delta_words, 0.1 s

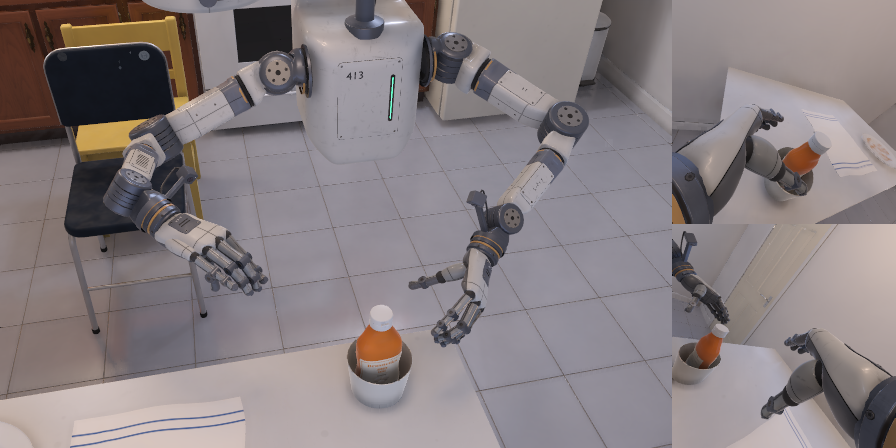R -153 713 706, 46 83 -31, 70 -56 -44, 96, tips 15 -12 123, 21 106 124, 4 106 125, -13 107 122, -28 104 102. L 162 820 751, -85 47 -23, -25 2 97, 96, tips 15 13 123, 21 -106 124, 4 -106 125, -13 -107 122, -28 -104 102. Camera 1016, 0 64 77, 100 -1 0

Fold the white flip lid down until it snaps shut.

R right 0t500500500i500500500r500500500 L right 13 up 11 away 3 tipaway 0t500500500i500499500m500499500r500501500l500500500
